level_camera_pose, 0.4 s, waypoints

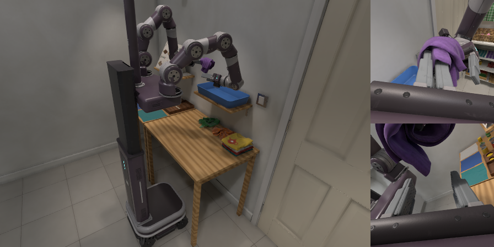R 146 413 1321, -77 4 64, 56 52 64, 62. L 137 329 1385, 92 6 -39, -39 29 -87, 7. Base. Camera 951, 1 50 86, 100 -2 0
R536603580423504564556552564062 L534582596592506461461529413007 B500500500

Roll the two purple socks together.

R539601578423504563547570554067
